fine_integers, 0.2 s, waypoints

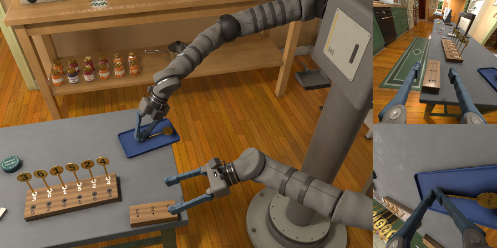R 775 -61 842, 49 12 -86, -84 -21 -50, 0. L 698 261 913, 94 -2 -34, -2 -100 0, 80. Camera 739 780 1693, -12 -71 -69, -98 18 -2
77492,-6113,84239,-21231,16562,-4556,0,69777,26056,91320,25593,-300,17956,8016

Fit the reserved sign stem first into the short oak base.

77478,-5628,83740,-21261,16551,-4543,68,69814,26064,91288,25597,-298,17951,8016
